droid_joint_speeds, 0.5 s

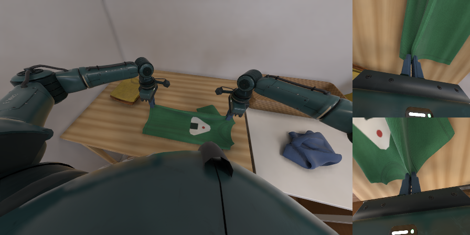R joints 76 32 -89 86 79 -83 -37, 504 -143 819, 0 0 -100, 100 3 0, 4. L joints 73 47 -84 92 78 -84 -43, 490 247 819, -1 0 -100, -100 -4 1, 5. Torso joints 355. Base. Head 14 53. Camera 102 18 1275, 59 15 -79, 25 -97 0

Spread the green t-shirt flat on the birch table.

[0.08, 0.09, 0.06, 0.22, 0.06, -0.12, 0.12, 0.98, 0.07, 0.10, 0.06, 0.21, 0.07, -0.13, 0.10, 0.94, 0.000, 0.000, 0.000, 0.000, 0.00, 0.00]
